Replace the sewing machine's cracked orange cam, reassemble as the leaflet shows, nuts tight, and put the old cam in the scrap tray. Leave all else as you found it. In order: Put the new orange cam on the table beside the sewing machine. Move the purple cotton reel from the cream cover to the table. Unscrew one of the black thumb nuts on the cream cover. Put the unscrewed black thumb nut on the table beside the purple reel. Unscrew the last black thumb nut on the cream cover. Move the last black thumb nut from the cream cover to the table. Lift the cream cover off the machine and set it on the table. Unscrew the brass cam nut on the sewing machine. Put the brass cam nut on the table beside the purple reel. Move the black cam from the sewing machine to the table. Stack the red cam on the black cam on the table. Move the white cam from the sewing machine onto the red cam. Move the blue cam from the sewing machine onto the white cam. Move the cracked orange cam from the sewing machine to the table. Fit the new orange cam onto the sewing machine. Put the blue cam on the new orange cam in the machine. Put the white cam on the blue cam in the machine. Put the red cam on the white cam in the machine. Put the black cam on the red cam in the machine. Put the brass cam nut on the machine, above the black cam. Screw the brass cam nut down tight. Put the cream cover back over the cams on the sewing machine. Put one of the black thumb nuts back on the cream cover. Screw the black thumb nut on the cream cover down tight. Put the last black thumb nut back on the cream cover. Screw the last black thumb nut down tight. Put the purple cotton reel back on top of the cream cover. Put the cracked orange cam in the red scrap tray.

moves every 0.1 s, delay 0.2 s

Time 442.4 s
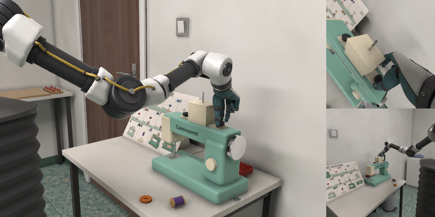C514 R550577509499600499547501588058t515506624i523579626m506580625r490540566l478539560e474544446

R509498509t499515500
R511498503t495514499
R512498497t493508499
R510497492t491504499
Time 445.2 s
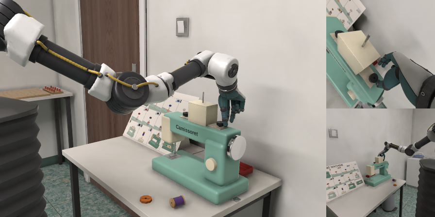C514 R553577506500600500547500588051t506513623i523579626m506580625r490540566l478539560e475542445

R491498510t508500501
R496499511t507504501
R501498512t506507500
R505498510t503509500
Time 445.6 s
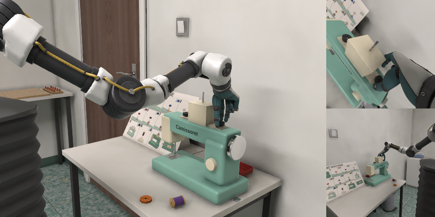C514 R550578510500600500547501588060t515505624i523579626m506580625r490540566l478539560e474544447

R509498507t500512500
R511498502t496513500
R511498497t494510500
R510498492t490509499
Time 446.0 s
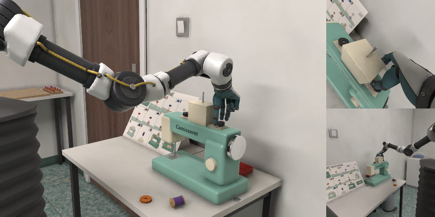C514 R553578513499600500548501588054t524511625i523579626m506580625r490540566l478539560e474540453

R508498487t488504499
R504498484t489499499
R498499484t491493500
R492499487t494489501
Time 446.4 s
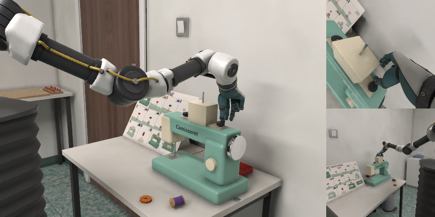C514 R556577511500600500548500588038t515526623i523579626m506580625r490540566l478539560e476538452

R488499490t499487502
R488499494t503486502
Rt506488501
R495499500t508492501
